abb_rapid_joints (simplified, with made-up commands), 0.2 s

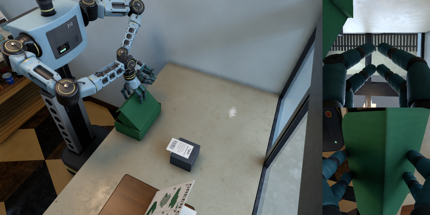R joints 68 9 -83 86 62 -90 76, 455 40 149, 12 0 -99, 99 -1 12, 83, tips 18 -49 131, 19 50 131, -19 50 131, -19 -46 131. L joints 77 59 -123 130 -18 -69 21, 481 190 170, 90 -6 -43, 6 100 0, 4, tips 19 10 131, 19 -10 131, -19 -8 131, -19 8 131. Torso joints 842. Base. Camera 985 -688 1024, -31 61 -73, 89 46 0
T_ROB_R: MoveAbsJ [68.2,8.7,-83.3,85.9,61.8,-89.5,76.4], v10, fine, tool0;
T_ROB_R: g_MoveTo 82.9;
T_ROB_R: Set_thumb [18.3,-49.4,130.8];
T_ROB_R: Set_index [18.6,49.7,130.7];
T_ROB_R: Set_middle [-18.6,49.9,130.7];
T_ROB_R: Set_ring [-18.6,-45.5,131.3];
T_ROB_L: MoveAbsJ [76.8,59.2,-122.7,130.3,-17.8,-69.4,20.6], v10, fine, tool0;
T_ROB_L: g_MoveTo 3.7;
T_ROB_L: Set_thumb [18.6,9.7,130.8];
T_ROB_L: Set_index [18.6,-10.2,130.8];
T_ROB_L: Set_middle [-18.6,-7.6,131.2];
T_ROB_L: Set_ring [-18.6,8.0,130.9];
Set_torso [842.0];
Set_base [0.0,0.0,0.0];

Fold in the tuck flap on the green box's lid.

T_ROB_R: MoveAbsJ [67.7,7.6,-81.7,82.7,65.8,-91.1,73.8], v80, fine, tool0;
T_ROB_R: g_MoveTo 86.1;
T_ROB_R: Set_thumb [18.3,-52.4,130.8];
T_ROB_R: Set_index [18.6,55.7,130.6];
T_ROB_R: Set_middle [-18.6,64.5,128.3];
T_ROB_R: Set_ring [-18.6,-60.5,129.3];
T_ROB_L: g_MoveTo 0.0;
T_ROB_L: Set_thumb [18.6,5.7,130.8];
T_ROB_L: Set_index [18.6,-6.2,130.8];
T_ROB_L: Set_middle [-18.6,-4.0,131.2];
T_ROB_L: Set_ring [-18.6,4.4,130.9];
Set_base [0.0,-0.1,0.0];
